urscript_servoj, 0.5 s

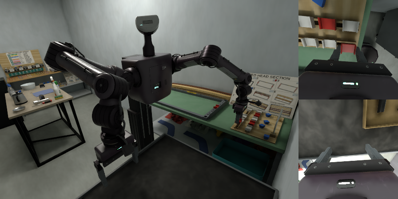R joints -2 123 -7 107 -70 29 111, 388 -476 1042, 0 0 -100, 0 -100 0, 110. L joints 108 -15 132 93 52 15 14, 493 359 865, 0 0 -100, 2 -100 0, 46. Torso joints 732. Base. Camera 732 -625 1441, -69 60 -40, 68 72 -9
servoj([-0.0425, 2.1520, -0.1261, 1.8700, -1.2165, 0.5020, 1.9366]) # right
rq_move(0) # right
servoj([1.8826, -0.2677, 2.2980, 1.6287, 0.9149, 0.2568, 0.2514]) # left
rq_move(148) # left
set_torso([0.732])
set_base([0.000, 0.000, 0.0000])

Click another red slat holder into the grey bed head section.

servoj([-0.0420, 2.1532, -0.1250, 1.8705, -1.2175, 0.5034, 1.9373]) # right
servoj([1.9467, -0.2540, 2.2007, 1.8429, 0.9746, 0.2119, 0.0533]) # left
rq_move(171) # left
set_base([0.000, 0.000, -0.0005])
